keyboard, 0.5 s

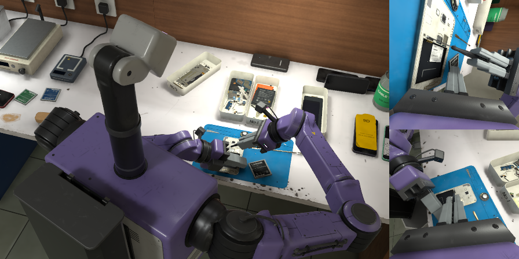R 147 1093 912, -65 71 27, 39 0 92, 7. L 142 1132 867, 88 47 7, 47 -88 -5, 0. Base. Camera 1165, 0 75 66, 100 0 0

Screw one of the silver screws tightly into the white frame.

R> a2 w1 x7
